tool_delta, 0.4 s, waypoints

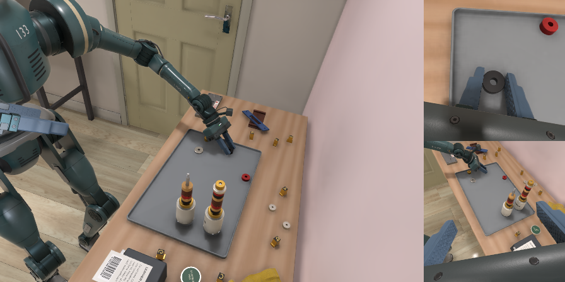R -264 329 395, 65 56 52, 73 -28 -62, 110. L 148 738 803, 59 69 -41, -57 0 -82, 29. Base. Camera 758, 7 66 75, 99 -10 0

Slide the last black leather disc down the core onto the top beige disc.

L539512464500499500494
